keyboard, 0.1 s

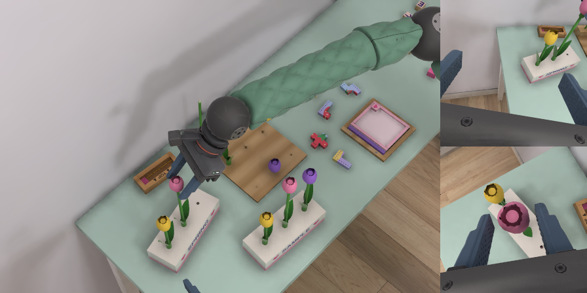R -127 1333 703, -53 80 -28, -49 -1 87, 47. L -150 1284 429, -44 50 74, 88 7 48, 110. Base. Camera 2390, -2 86 51, 100 3 0

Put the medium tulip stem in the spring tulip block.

R> d10 r14 w10 e1
